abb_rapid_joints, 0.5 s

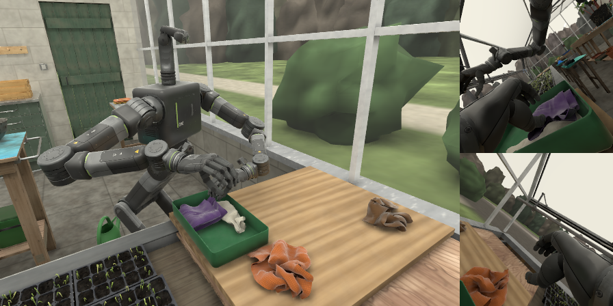R joints -29 72 29 127 12 -31 64, 478 -410 1029, 70 -1 -71, 71 -2 70, 50, tips 15 14 124, 21 79 125, 4 79 126, -12 80 122, -27 81 109. L joints 63 6 -89 70 -32 55 83, 318 -197 855, -36 -56 -74, 40 62 -67, 31, tips 15 -24 125, 21 -70 126, 4 -69 125, -12 -70 122, -27 -72 109. Torso joints 282. Base. Camera 779 -998 1379, -41 84 -36, 90 43 -4
T_ROB_R: MoveAbsJ [-29.4,71.6,29.1,126.9,11.6,-31.3,64.3], vmax, fine, tool0;
T_ROB_R: g_MoveTo 50.1;
T_ROB_R: Set_thumb [14.9,14.2,124.3];
T_ROB_R: Set_index [21.2,79.2,125.3];
T_ROB_R: Set_middle [3.5,79.3,125.7];
T_ROB_R: Set_ring [-12.3,80.1,122.0];
T_ROB_R: Set_little [-27.2,81.3,109.1];
T_ROB_L: MoveAbsJ [63.4,5.5,-88.9,69.6,-32.5,55.2,83.4], vmax, fine, tool0;
T_ROB_L: g_MoveTo 30.6;
T_ROB_L: Set_thumb [14.5,-23.8,124.6];
T_ROB_L: Set_index [20.9,-69.6,125.7];
T_ROB_L: Set_middle [3.8,-69.1,125.4];
T_ROB_L: Set_ring [-12.5,-69.7,121.8];
T_ROB_L: Set_little [-27.2,-71.7,108.8];
Set_torso [281.5];
Set_base [0.0,0.0,0.0];

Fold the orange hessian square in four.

T_ROB_R: g_MoveTo 50.2;
T_ROB_R: Set_thumb [15.0,13.9,124.2];
T_ROB_R: Set_index [21.2,79.2,125.2];
T_ROB_R: Set_ring [-12.2,80.3,122.0];
T_ROB_R: Set_little [-27.1,81.5,109.0];
T_ROB_L: MoveAbsJ [64.2,6.7,-88.5,70.1,-32.1,56.1,83.8], vmax, fine, tool0;
T_ROB_L: Set_thumb [15.0,-24.4,124.3];
T_ROB_L: Set_index [21.4,-70.5,126.0];
T_ROB_L: Set_middle [3.7,-69.3,125.4];
T_ROB_L: Set_ring [-12.5,-69.9,121.9];
T_ROB_L: Set_little [-27.1,-71.8,108.8];
Set_base [0.0,0.2,0.0];
